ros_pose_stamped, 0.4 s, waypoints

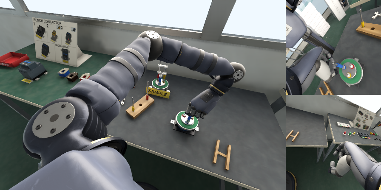R 360 -399 242, 0 26 -97, 100 0 0, 11, tips 17 28 106, 18 66 108, 6 43 74, -10 40 66, -21 39 59. L 472 153 149, -1 -1 -100, 99 -16 -1, 0, tips 18 -37 106, 19 -54 108, 7 -45 63, -10 -43 56, -22 -41 51. Base. Head 50 47. Camera 102 61 606, 44 52 -73, 76 -65 0
right_pose: {position: {x: 0.3603, y: -0.3993, z: 0.2415}, orientation: {x: -0.700, y: -0.702, z: -0.091, w: 0.091}}
right_gripper: {position: 0.0111}
right_thumb: {thumb_x: 0.0167, thumb_y: 0.0285, thumb_z: 0.1058}
right_index: {index_x: 0.0176, index_y: 0.0657, index_z: 0.1076}
right_middle: {middle_x: 0.0063, middle_y: 0.0434, middle_z: 0.0742}
right_ring: {ring_x: -0.0098, ring_y: 0.0397, ring_z: 0.0658}
right_little: {little_x: -0.0213, little_y: 0.0390, little_z: 0.0592}
left_pose: {position: {x: 0.4722, y: 0.1530, z: 0.1491}, orientation: {x: 0.761, y: 0.649, z: -0.008, w: 0.002}}
left_gripper: {position: 0.0000}
left_thumb: {thumb_x: 0.0182, thumb_y: -0.0366, thumb_z: 0.1062}
left_index: {index_x: 0.0190, index_y: -0.0541, index_z: 0.1083}
left_middle: {middle_x: 0.0067, middle_y: -0.0450, middle_z: 0.0630}
left_ring: {ring_x: -0.0100, ring_y: -0.0426, ring_z: 0.0557}
left_little: {little_x: -0.0217, little_y: -0.0412, little_z: 0.0508}
base: {forward: 0.0000, left: 0.0000, turn_left: 0.000}
head: {pan: 0.865, tilt: 0.818}

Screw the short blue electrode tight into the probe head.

right_pose: {position: {x: 0.3599, y: -0.3996, z: 0.2413}, orientation: {x: -0.700, y: -0.702, z: -0.091, w: 0.092}}
right_gripper: {position: 0.0109}
right_thumb: {thumb_x: 0.0169, thumb_y: 0.0286, thumb_z: 0.1058}
right_index: {index_x: 0.0175, index_y: 0.0660, index_z: 0.1075}
right_middle: {middle_x: 0.0063, middle_y: 0.0434, middle_z: 0.0743}
right_ring: {ring_x: -0.0098, ring_y: 0.0398, ring_z: 0.0651}
right_little: {little_x: -0.0211, little_y: 0.0389, little_z: 0.0592}
left_pose: {position: {x: 0.4719, y: 0.1547, z: 0.1490}, orientation: {x: 0.864, y: 0.504, z: -0.001, w: 0.001}}
left_thumb: {thumb_x: 0.0201, thumb_y: -0.0528, thumb_z: 0.0961}
left_index: {index_x: 0.0217, index_y: -0.0396, index_z: 0.0976}
left_middle: {middle_x: 0.0067, middle_y: -0.0451, middle_z: 0.0630}
left_ring: {ring_x: -0.0101, ring_y: -0.0429, ring_z: 0.0554}
left_little: {little_x: -0.0213, little_y: -0.0412, little_z: 0.0508}
base: {forward: 0.0001, left: 0.0000, turn_left: 0.000}
